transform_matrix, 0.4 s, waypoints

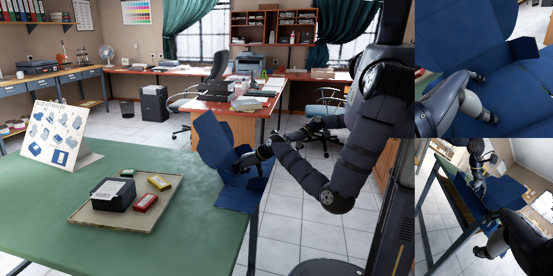R 330 -218 850, 31 28 -91, 67 61 42, 59, tips 15 9 124, 24 84 125, 6 84 125, -10 40 66, -22 39 60. L 468 -6 837, 2 -26 -97, -100 2 -3, 90, tips 16 5 125, 23 -99 125, 8 -100 124, -10 -41 65, -21 -39 58. Base. Camera 258 1043 1425, 33 -87 -37, -94 -35 -1
right matrix: -0.676 0.668 0.312 0.330 0.737 0.613 0.284 -0.218 -0.002 0.422 -0.907 0.850; gripper: 0.059; thumb: 0.015 0.009 0.124; index: 0.024 0.084 0.125; middle: 0.006 0.084 0.125; ring: -0.010 0.040 0.066; little: -0.022 0.039 0.060
left matrix: -0.022 -0.999 0.022 0.468 -0.966 0.016 -0.259 -0.006 0.259 -0.027 -0.966 0.837; gripper: 0.090; thumb: 0.016 0.005 0.125; index: 0.023 -0.099 0.125; middle: 0.008 -0.100 0.124; ring: -0.010 -0.041 0.065; little: -0.021 -0.039 0.058
base: 0.000 0.000 0.000

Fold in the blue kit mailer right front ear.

right matrix: -0.745 0.604 0.283 0.392 0.667 0.677 0.311 -0.196 -0.004 0.421 -0.907 0.853; gripper: 0.060; thumb: 0.015 0.010 0.124; index: 0.024 0.083 0.125; middle: 0.006 0.085 0.125; ring: -0.010 0.041 0.066; little: -0.021 0.039 0.059
left matrix: -0.018 -1.000 -0.003 0.465 -0.967 0.018 -0.255 -0.004 0.255 -0.002 -0.967 0.826; gripper: 0.088; thumb: 0.015 0.005 0.125; middle: 0.006 -0.099 0.125; ring: -0.010 -0.041 0.064
